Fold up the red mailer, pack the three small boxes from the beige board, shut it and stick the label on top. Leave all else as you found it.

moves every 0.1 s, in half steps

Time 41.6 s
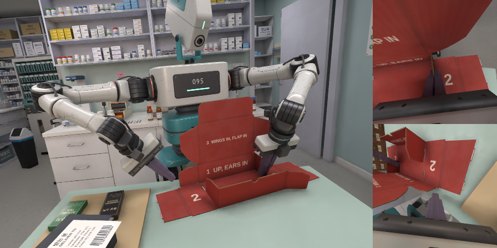C514 R481588410552577537423561481000e384512418 L560594418486590541595500531002e609507447

R541514552503500499500
R548512524
R540510496
R523506462
R509504437501500503500
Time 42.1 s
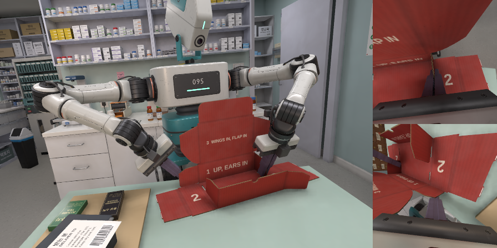C514 R491590411551577538423561481000e390511411 L560594418486590541595500531002e609507447

R517504430502498510500
R537504436500496518500
R554504451500494527500
R564504467501492534500
R571504488503492535500
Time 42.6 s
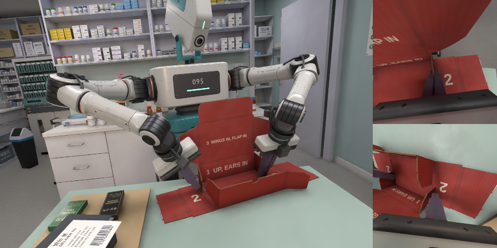C514 R503591398530586542412542477000e413506396 L560594418486590541595500531002e609507447

R572502509505494534500e635476458
R564502532507494530500e620478475 L500524500500500500500
R548500547505494525500e596486488
R528500547504496515500e555490497
R512498533e518492500
